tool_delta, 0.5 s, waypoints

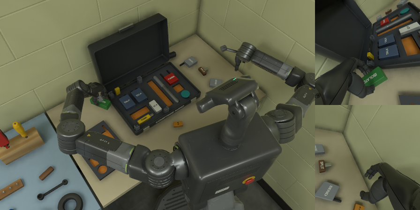R 417 1124 1032, 1 100 0, 33 0 94, 44, tips 15 17 124, 24 76 125, 7 76 125, -10 40 66, -21 39 59. L -287 1186 852, -1 100 0, -44 0 -90, 35, tips 15 -20 124, 24 -70 125, 6 -70 126, -10 -41 58, -21 -40 53. Base. Camera 1268, 0 82 57, 100 0 0

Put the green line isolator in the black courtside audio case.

R500501501500500500499t500500500m500500500r500500500l500500500 L564483480500501461485t501479495i499509497m500512496r499499499l500499499 B500500500
